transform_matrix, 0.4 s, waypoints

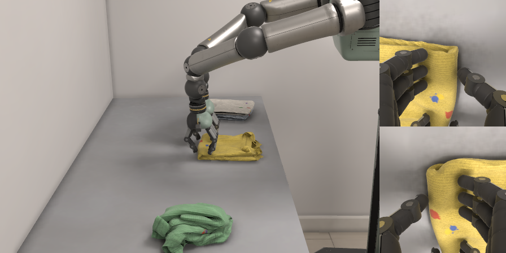R 594 -43 39, -8 5 -100, -100 0 8, 37, tips 0 -28 145, 23 27 146, 0 27 146, -23 28 146. L 590 88 39, -8 -7 -99, 100 -1 -8, 38, tips 0 28 145, 23 -27 147, 0 -27 146, -23 -27 146. Base. Camera 393 1885 763, 13 -93 -33, -99 -12 -3
right matrix: -0.003 -0.997 -0.082 0.594 -0.999 -0.001 0.051 -0.043 -0.051 0.082 -0.995 0.039; gripper: 0.037; thumb: 0.000 -0.028 0.145; index: 0.023 0.027 0.146; middle: 0.000 0.027 0.146; ring: -0.023 0.028 0.146
left matrix: 0.005 0.997 -0.078 0.590 0.998 -0.011 -0.068 0.088 -0.068 -0.078 -0.995 0.039; gripper: 0.038; thumb: 0.000 0.028 0.145; index: 0.023 -0.027 0.147; middle: 0.000 -0.027 0.146; ring: -0.023 -0.027 0.146
base: 0.000 0.000 0.000

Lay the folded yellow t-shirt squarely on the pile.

right matrix: -0.004 -0.997 -0.078 0.598 -0.999 0.000 0.051 -0.042 -0.051 0.078 -0.996 0.030; gripper: 0.026; thumb: 0.000 -0.018 0.142; index: 0.023 0.023 0.145; middle: 0.000 0.023 0.145; ring: -0.023 0.024 0.145
left matrix: 0.005 0.997 -0.078 0.593 0.998 -0.011 -0.067 0.088 -0.067 -0.077 -0.995 0.031; gripper: 0.033; thumb: 0.000 0.026 0.145; middle: 0.000 -0.027 0.147; ring: -0.023 -0.027 0.147
